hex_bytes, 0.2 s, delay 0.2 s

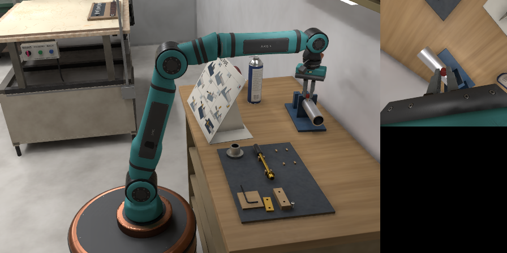R 458 693 1470, 0 100 -1, -90 0 43, 14. Base. Camera 863, -2 49 87, 100 3 0

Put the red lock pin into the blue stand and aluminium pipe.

7507EF88C80080A780FFF800800800
